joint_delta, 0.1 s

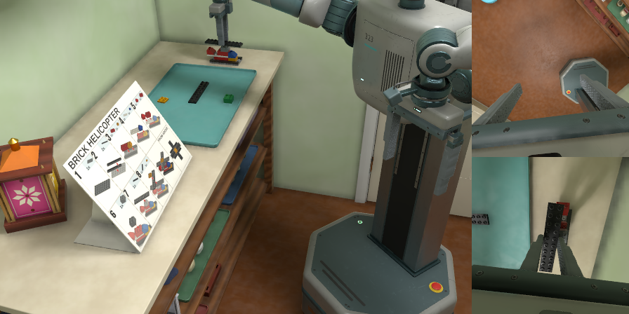R joints 113 46 97 84 70 68 -73, 163 -847 906, 0 1 -100, -79 -61 0, 31. L joints -6 127 20 132 125 -74 46, 380 356 1106, 0 0 -100, 0 -100 0, 128. Torso joints 663. Base. Camera 1078 884 1757, -38 -71 -60, -86 51 -5

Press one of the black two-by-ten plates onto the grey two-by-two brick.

R497536509461497491465469 L499501500499499500500500 B500500500
